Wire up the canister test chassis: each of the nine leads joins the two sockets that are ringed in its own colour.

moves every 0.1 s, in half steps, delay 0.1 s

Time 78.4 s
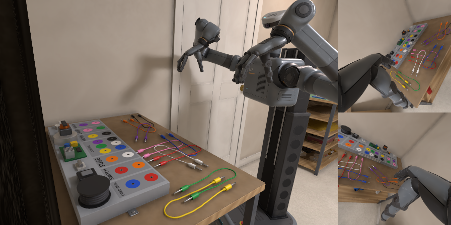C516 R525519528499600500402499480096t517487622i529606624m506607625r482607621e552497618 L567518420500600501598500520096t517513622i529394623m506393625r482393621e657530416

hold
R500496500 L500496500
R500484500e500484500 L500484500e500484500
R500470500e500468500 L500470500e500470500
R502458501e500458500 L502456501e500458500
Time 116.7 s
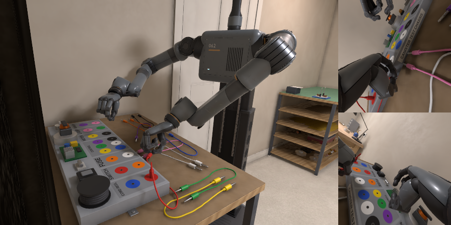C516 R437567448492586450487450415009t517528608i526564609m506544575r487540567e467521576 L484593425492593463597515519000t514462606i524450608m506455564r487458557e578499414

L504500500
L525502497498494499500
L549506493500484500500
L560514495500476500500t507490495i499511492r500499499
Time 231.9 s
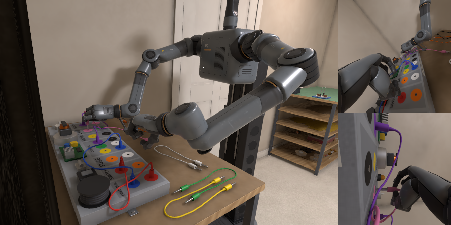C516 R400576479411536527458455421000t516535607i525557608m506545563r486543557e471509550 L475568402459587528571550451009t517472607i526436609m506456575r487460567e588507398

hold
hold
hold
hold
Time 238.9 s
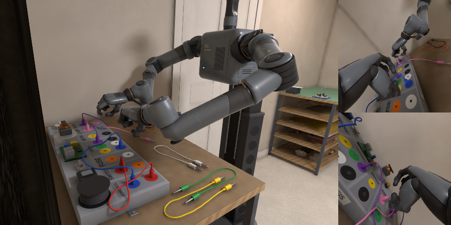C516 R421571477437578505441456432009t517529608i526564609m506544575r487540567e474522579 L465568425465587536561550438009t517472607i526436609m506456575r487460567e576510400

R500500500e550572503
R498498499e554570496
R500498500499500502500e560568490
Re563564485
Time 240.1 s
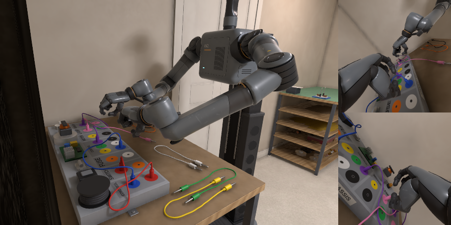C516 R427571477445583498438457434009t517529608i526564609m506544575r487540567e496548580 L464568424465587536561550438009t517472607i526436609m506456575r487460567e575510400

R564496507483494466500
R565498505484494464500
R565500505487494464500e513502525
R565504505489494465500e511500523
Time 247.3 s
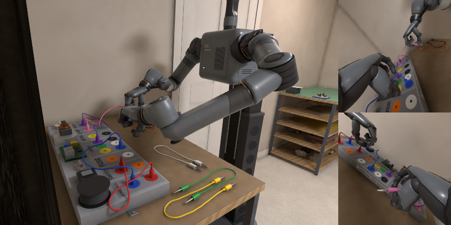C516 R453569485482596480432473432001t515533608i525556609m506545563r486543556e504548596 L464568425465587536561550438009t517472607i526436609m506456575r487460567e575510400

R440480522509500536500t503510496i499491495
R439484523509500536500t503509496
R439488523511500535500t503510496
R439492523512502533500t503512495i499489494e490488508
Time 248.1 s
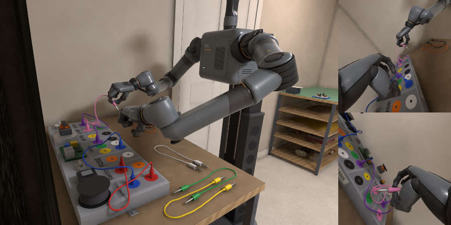C516 R425561495436577494452455425001t515533608i525556609m506545563r486543556e500543600 L464568425465587536561550438009t517472607i526436609m506456575r487460567e575510400

R439502523518500532500t503510496i499491495
R437508522520500533500
R441516520519502530500t503512495i499489494
R445528520520502529500t503509496i499492496e495504485
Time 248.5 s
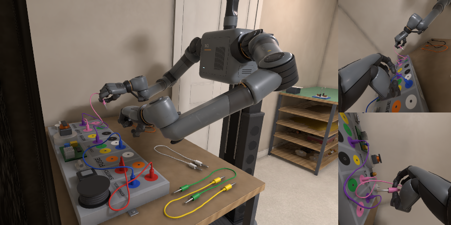C516 R412561501420560504462455419001t515533608i525556609m506545563r486543556e498542599 L465568425465587536561550438009t517472607i526436609m506456575r487460567e575510400

R451538519521500527500e495504485
R464542513516500519500e498508485
R478542510510500513500e501508484
R490528505
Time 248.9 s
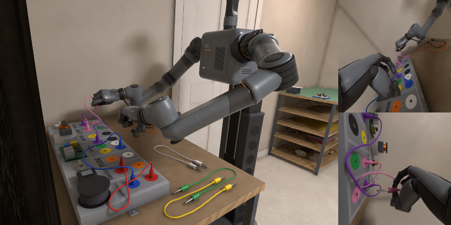C516 R401568505411543512469461413001t515533608i525556609m506545563r486543556e497543595 L464568425465587536561550438009t517472607i526436609m506456575r487460567e576510400

R498514503
R500504500
hold
hold
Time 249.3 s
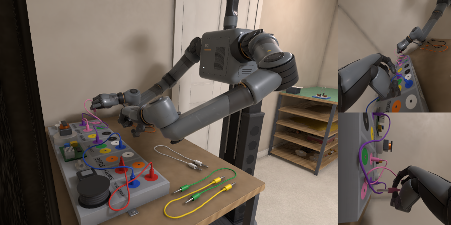C516 R399572506409541513471462412001t515533608i525556609m506545563r486543556e498544594 L464568425465587536561550438009t517472607i526436609m506456575r487460567e575510400

hold
R500514500498500503500
R500528500494500506500
R498532499492500505500
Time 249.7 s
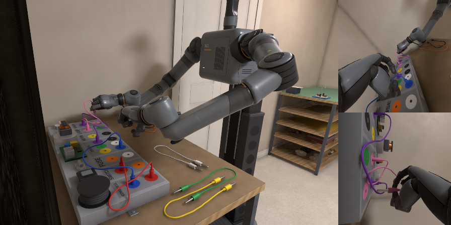C516 R399574506409539512471461413001t515533608i525556609m506545563r486543556e498544594 L465568425465587536561550438009t517472607i526436609m506456575r487460567e575510400

R498524499493500503500
R498518499
R500512500
R500510500
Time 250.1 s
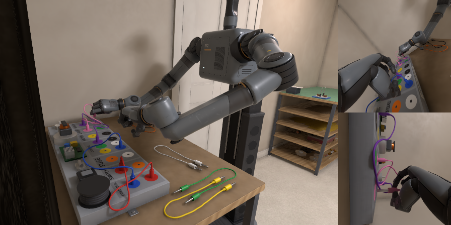C516 R399578505408538511472457414001t515533608i525556609m506545563r486543556e498545592 L464568425465587536561550438009t517472607i526436609m506456575r487460567e575510400

R502510501
R502510501
R500510500
R500506500
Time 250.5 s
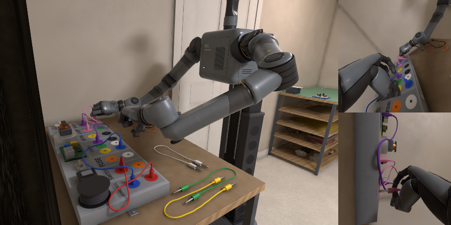C516 R399581506408538511472457414001t515533608i525556609m506545563r486543556e498545591 L464568425465587536561550438009t517472607i526436609m506456575r487460567e575510400

hold
hold
hold
R500490500
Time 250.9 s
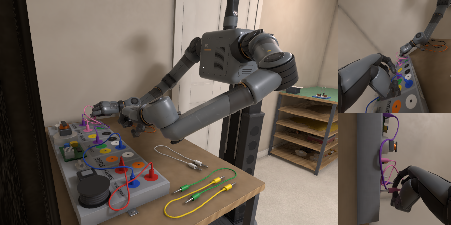C516 R399581506408538511472457414001t515533608i525556609m506545563r486543556e498545591 L464568425465587536561550438009t517472607i526436609m506456575r487460567e575510400

R500484500
R497486489
R496496476
R496498469
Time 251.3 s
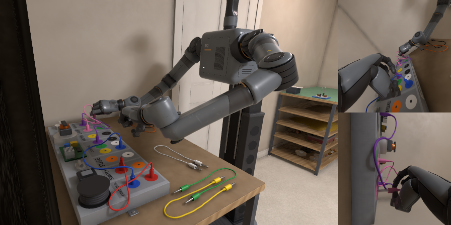C516 R399579504408538511472457414001t515533608i525556609m506545563r486543556e498545591 L465568425465587536561550438009t517472607i526436609m506456575r487460567e575510400

R497500467
R497500467
R497500470
R500500496
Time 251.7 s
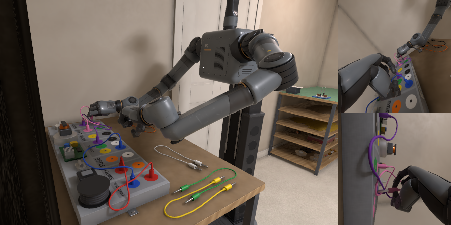C516 R398579497408538511472457414000t515534607i525556609m506545563r486543556e496546585 L465568425465587536561550438009t517472607i526436609m506456575r487460567e575510400

R504498521
R504498535
R504498535
R504496528
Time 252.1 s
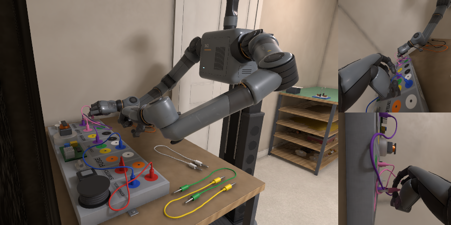C516 R398579501408538511472457414001t515534608i525556609m506545563r486543556e497546587 L465568425465587536561550438009t517472607i526436609m506456575r487460567e575510400

R504498524
hold
R501498506
hold
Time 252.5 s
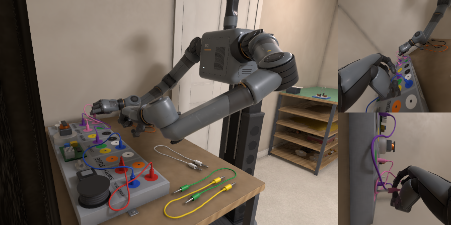C516 R399578505408538511472457414001t515534608i525556609m506545563r486543556e498546592 L464568425465587536561550438009t517472607i526436609m506456575r487460567e575510400

hold
hold
R500498500499500502500
R501498503
R501500503499500502500
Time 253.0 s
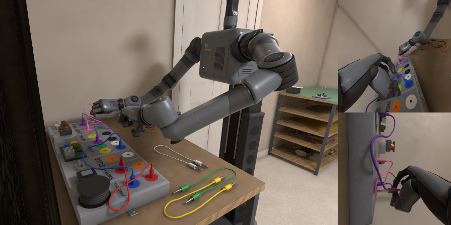C516 R399578505408538511472457414001t515534608i525556609m506545563r486543556e498545592 L464568425465587536561550438009t517472607i526436609m506456575r487460567e575510400

R502506501
R500510500
R500510500
R500514500i499490494
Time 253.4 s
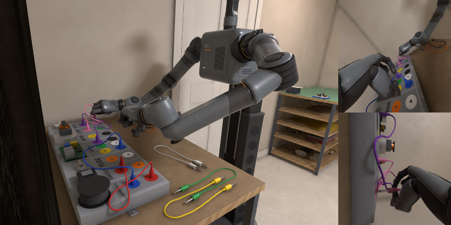C516 R399579506408537510473456415000t515534607i525556609m506545563r486543556e498545592 L465568425465587536561550438009t517472607i526436609m506456575r487460567e575510400

R502516501t504511495i499489493
R502514501t505513495i499487492
Rt504512495i499488493
Rt503508497i499491495
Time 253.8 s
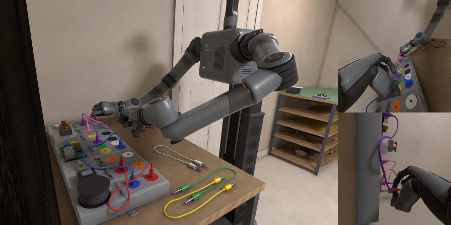C516 R399581506408537511473456415000t515534607i525556609m506545563r486543556e498546591 L464568425465587536561550438009t517472607i526436609m506456575r487460567e575510400

hold
hold
Rt504509496
hold
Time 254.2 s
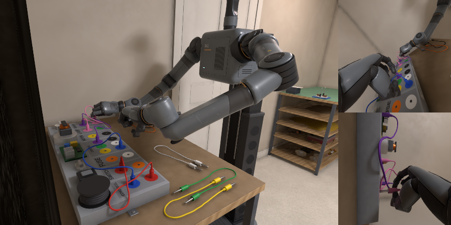C516 R399581506408537510473456414001t515533608i525556609m506545563r486543556e498546591 L465568425465587536561550438009t517472607i526436609m506456575r487460567e575510400

R500492500
R501476498
R504470490
R507480481
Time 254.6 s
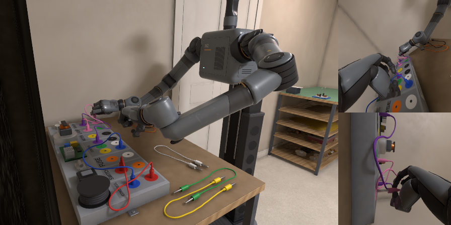C516 R399578505408537510473456414001t515533608i525556609m506545563r486543556e498545592 L464568425465587536561550438009t517472607i526436609m506456575r487460567e575510400

R507490481
R505496489
hold
hold
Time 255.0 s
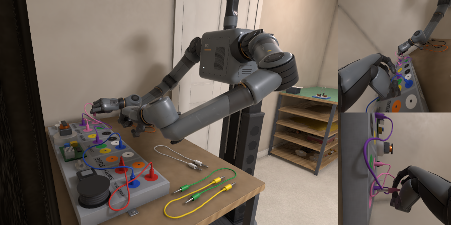C516 R400576502408537511473456414001t515533608i525556609m506545563r486543556e499546590 L464568425465587536561550438009t517472607i526436609m506456575r487460567e575510400

hold
R500512504
R498522508
R496518518
R493506531
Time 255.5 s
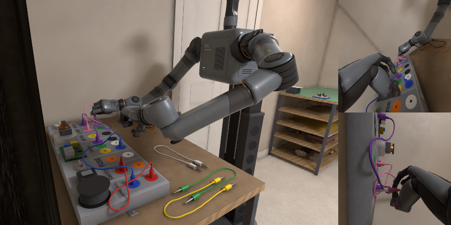C516 R400578503408537511473456414001t516533608i525556609m506545563r486543556e498546590 L465568425465587536561550438009t517472607i526436609m506456575r487460567e575510400

R493500538
R493498538
R494498529
R494500517
